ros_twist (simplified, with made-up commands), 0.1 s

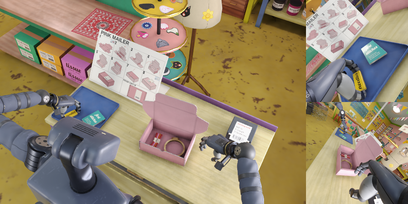R 520 -212 1025, 6 16 -98, 32 93 17, 46, tips 15 17 124, 24 77 125, 6 78 125, -10 40 66, -22 39 59. L 419 503 879, 1 0 -100, -96 27 -1, 60, tips 15 -6 124, 24 -81 125, 6 -80 126, -10 -40 66, -22 -39 60. Base. Camera -199 -405 2190, 54 35 -76, 56 -83 1

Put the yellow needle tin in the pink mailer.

right_twist: {linear: {x: 0.000, y: 0.000, z: 0.000}, angular: {x: 0.00, y: 0.00, z: 0.00}}
right_gripper: {position: 0.046}
right_thumb: {thumb_x: 0.000, thumb_y: 0.000, thumb_z: 0.000}
right_index: {index_x: 0.000, index_y: 0.000, index_z: 0.000}
right_middle: {middle_x: 0.000, middle_y: 0.000, middle_z: 0.000}
right_ring: {ring_x: 0.000, ring_y: 0.000, ring_z: 0.000}
right_little: {little_x: 0.000, little_y: 0.000, little_z: 0.000}
left_twist: {linear: {x: 0.000, y: 0.000, z: 0.000}, angular: {x: 0.00, y: 0.00, z: 0.00}}
left_gripper: {position: 0.043}
left_thumb: {thumb_x: 0.005, thumb_y: -0.072, thumb_z: -0.005}
left_index: {index_x: -0.005, index_y: 0.032, index_z: -0.005}
left_middle: {middle_x: 0.000, middle_y: 0.034, middle_z: -0.005}
left_ring: {ring_x: 0.001, ring_y: 0.002, ring_z: -0.021}
left_little: {little_x: 0.004, little_y: -0.005, little_z: -0.010}
cmd_vel: {linear: {x: 0.000, y: 0.000}, angular: {z: 0.00}}
